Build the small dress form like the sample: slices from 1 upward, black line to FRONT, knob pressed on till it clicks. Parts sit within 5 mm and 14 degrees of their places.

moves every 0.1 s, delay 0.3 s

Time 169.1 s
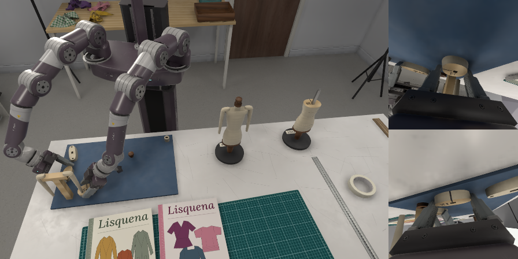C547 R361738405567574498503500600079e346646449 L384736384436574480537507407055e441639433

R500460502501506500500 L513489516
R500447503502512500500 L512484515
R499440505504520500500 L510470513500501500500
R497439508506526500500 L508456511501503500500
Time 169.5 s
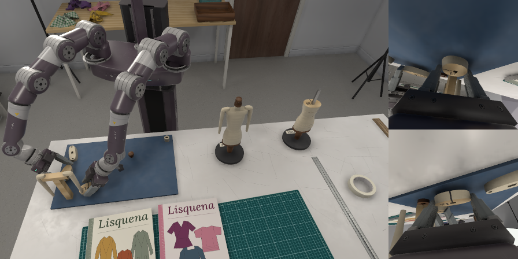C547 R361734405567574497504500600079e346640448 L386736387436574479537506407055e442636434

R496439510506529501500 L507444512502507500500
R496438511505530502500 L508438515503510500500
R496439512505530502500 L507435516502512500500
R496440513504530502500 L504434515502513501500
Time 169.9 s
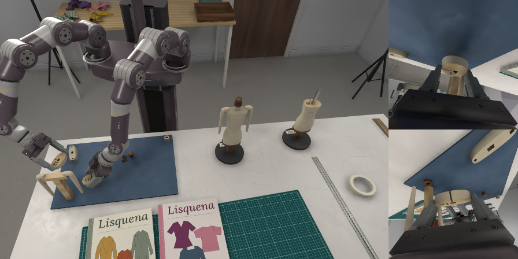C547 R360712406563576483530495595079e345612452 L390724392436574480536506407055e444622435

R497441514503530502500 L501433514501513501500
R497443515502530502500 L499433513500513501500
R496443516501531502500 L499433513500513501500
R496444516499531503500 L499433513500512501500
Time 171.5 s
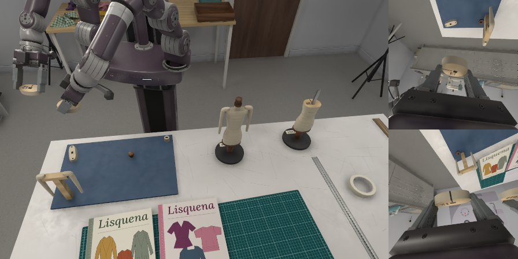C547 R354639427490574434599500485079e384552513 L391638409434574515485507401055e457568457

B498507501
B496513503
B494519504
B492525504
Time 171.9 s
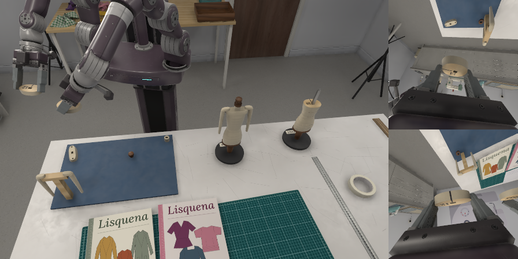C547 R354639427490575434599500485079e384552513 L391638409434574515486507401055e458568457

R504498501499500501500 B491529505
B489534507
B487539508
B486544508
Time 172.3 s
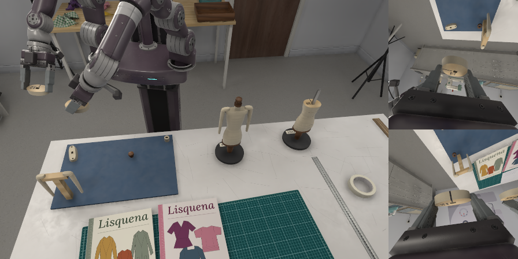C547 R362639427491575434599500486079e392552514 L400639410434574514486507401055e466567459

B485548509
B483552510
R503498501 B482556510
R502498502 B481560511
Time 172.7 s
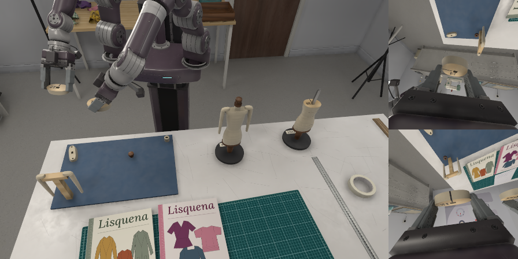C547 R380639428492574433599500488079e409552516 L418638412434574513489507401055e483568462

B479563512
B478566512
B478568513
B477570513
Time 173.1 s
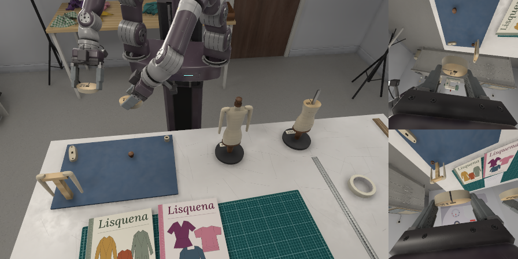C547 R407639431494574433600500491079e433552519 L446638416433574511491507401055e509567468

B477571514
B476573514
B476574514
B476575513
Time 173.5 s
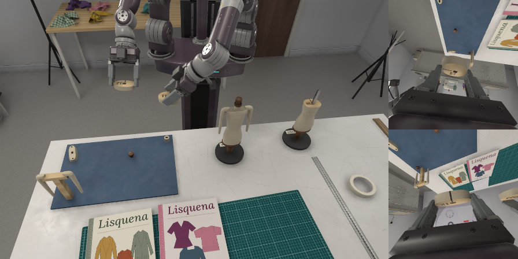C547 R440639435496574433600500495079e462552524 L479638421433574508495507400055e540568476

B476574513
B476573514
L500499501 B476572514
B476572514
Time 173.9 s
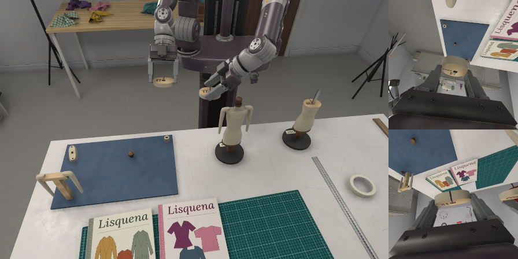C547 R475639441499574433600500498079e494552531 L515638429433574505499507400055e574568485

B477570513
B478567513
B479565512
B480562512
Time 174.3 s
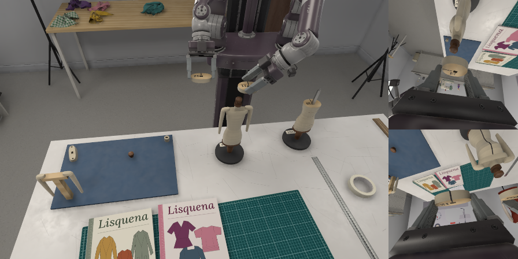C547 R509639448501574433600500502079e524552539 L550638437433574503503507400055e606568496

B481559511
B482555510
B483552509
B485548509
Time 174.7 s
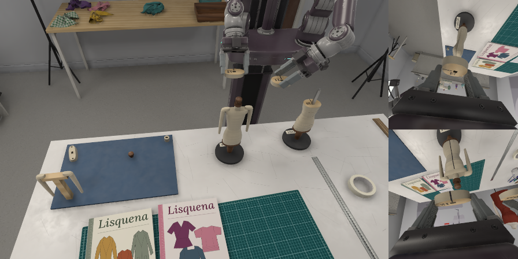C547 R541639456504574433600501506079e552552547 L581638447432574500507507400055e635568507

B486543508
B488538507
B489533506
B491528506
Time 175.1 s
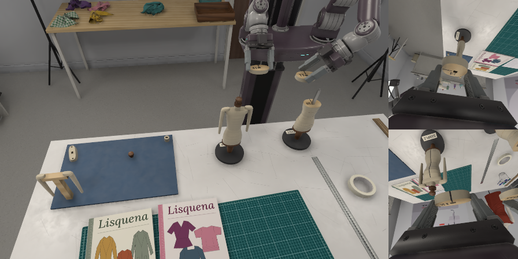C547 R565639463505574433600501509079e574552554 L606638455432574498509507401055e658568517

B493523505
B495518503
B496512502
B498506501
